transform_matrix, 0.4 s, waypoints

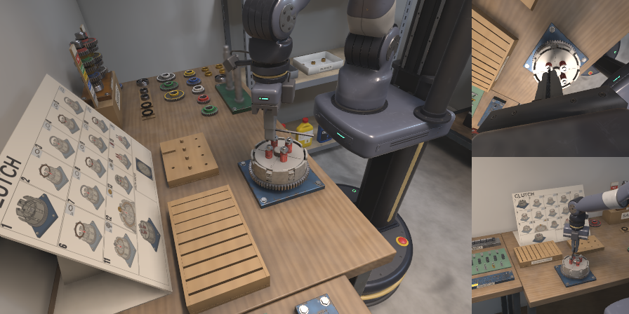R 438 184 1014, 0 0 -100, -57 -82 0, 4. Base. Camera 635 631 1344, -20 -75 -63, -95 31 -8
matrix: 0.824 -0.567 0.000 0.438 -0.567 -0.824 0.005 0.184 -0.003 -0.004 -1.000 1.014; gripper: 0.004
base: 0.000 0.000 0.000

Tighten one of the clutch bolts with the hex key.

matrix: 0.932 0.363 0.001 0.438 0.363 -0.932 0.006 0.183 0.003 -0.005 -1.000 1.012; gripper: 0.000
